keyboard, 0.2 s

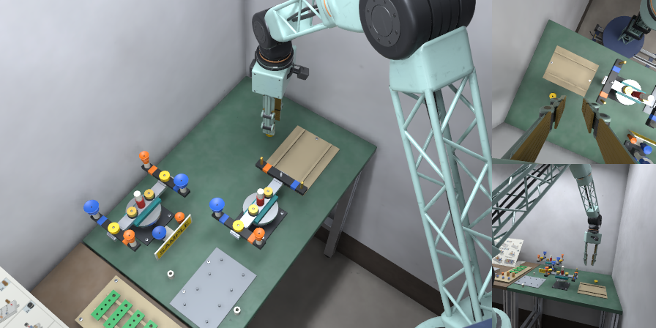R 57 1121 882, 0 100 -1, -34 -1 -94, 44. Base. Camera 1312, -1 84 55, 100 1 0

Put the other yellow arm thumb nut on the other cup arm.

> d1 f17 w48 q9
